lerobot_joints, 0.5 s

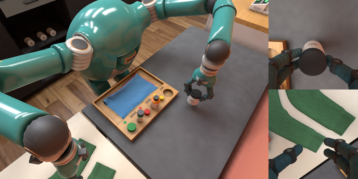R joints 107 117 -64 104 109 -97 -124, 423 -484 141, 0 -1 -100, -78 62 -1, 38, tips 0 -28 145, 12 27 146, -12 27 146. L joints 139 48 -93 90 -70 82 69, 532 30 87, 1 0 -100, 100 -2 1, 37, tips 0 28 145, 12 -27 146, -12 -26 146. Torso joints 294. Base. Camera 613 -461 654, -41 46 -79, 74 68 1
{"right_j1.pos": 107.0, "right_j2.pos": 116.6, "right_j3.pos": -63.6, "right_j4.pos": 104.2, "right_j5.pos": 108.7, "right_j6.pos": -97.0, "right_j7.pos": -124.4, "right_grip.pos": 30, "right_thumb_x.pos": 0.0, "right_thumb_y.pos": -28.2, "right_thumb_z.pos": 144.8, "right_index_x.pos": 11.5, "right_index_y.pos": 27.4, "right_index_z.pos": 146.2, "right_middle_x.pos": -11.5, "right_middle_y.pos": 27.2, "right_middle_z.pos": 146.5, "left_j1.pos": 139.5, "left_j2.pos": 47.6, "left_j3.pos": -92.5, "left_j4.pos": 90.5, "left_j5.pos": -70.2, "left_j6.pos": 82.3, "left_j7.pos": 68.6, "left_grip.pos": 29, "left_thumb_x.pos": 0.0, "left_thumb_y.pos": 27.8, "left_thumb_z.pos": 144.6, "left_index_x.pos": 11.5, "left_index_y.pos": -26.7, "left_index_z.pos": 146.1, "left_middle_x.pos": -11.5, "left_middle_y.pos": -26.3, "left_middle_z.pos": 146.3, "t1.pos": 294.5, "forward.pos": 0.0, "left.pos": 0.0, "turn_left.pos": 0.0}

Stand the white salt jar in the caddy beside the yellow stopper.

{"right_j1.pos": 107.0, "right_j2.pos": 116.6, "right_j3.pos": -63.6, "right_j4.pos": 104.2, "right_j5.pos": 108.7, "right_j6.pos": -97.1, "right_j7.pos": -124.4, "right_grip.pos": 30, "right_thumb_x.pos": 0.0, "right_thumb_y.pos": -28.8, "right_thumb_z.pos": 144.8, "right_index_x.pos": 11.5, "right_index_y.pos": 27.2, "right_index_z.pos": 146.2, "right_middle_x.pos": -11.5, "right_middle_y.pos": 27.8, "right_middle_z.pos": 146.4, "left_j1.pos": 144.4, "left_j2.pos": 48.6, "left_j3.pos": -91.4, "left_j4.pos": 108.9, "left_j5.pos": -67.8, "left_j6.pos": 78.9, "left_j7.pos": 86.0, "left_grip.pos": 18, "left_thumb_x.pos": 0.0, "left_thumb_y.pos": 2.1, "left_thumb_z.pos": 134.8, "left_index_x.pos": 11.5, "left_index_y.pos": -5.8, "left_index_z.pos": 139.1, "left_middle_x.pos": -11.5, "left_middle_y.pos": -5.3, "left_middle_z.pos": 139.3, "t1.pos": 294.1, "forward.pos": -0.1, "left.pos": 0.0, "turn_left.pos": 0.0}
